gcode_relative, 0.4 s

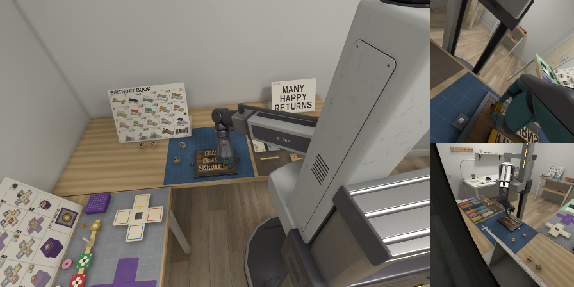R 350 312 50, 0 0 -100, -99 12 0, 6, tips 16 28 121, 16 65 123, 7 32 70, -8 28 64, -17 31 56. Base. Camera -271 419 848, 69 -6 -72, -17 -98 -8

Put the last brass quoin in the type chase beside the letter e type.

G91 G1 X0.5 Y0.4 Z-8.9 A0.4 B0.0 C-0.5 S0.0
